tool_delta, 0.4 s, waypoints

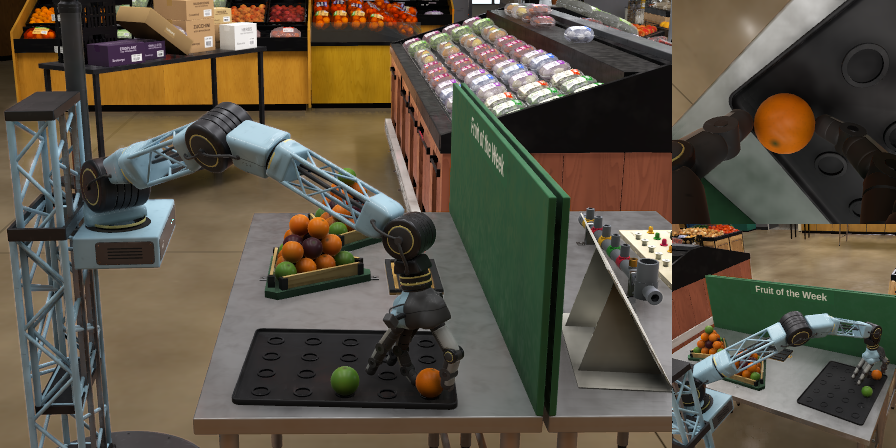R 176 802 1677, 15 98 -15, -70 21 68, 55, tips 0 -41 176, 30 125 157, 0 38 178, -30 125 157. Base. Camera 845, 0 28 96, 100 1 0

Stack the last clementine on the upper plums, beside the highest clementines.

R501501502500500500482t500507499i500493506m500490498r500494505 B500500500
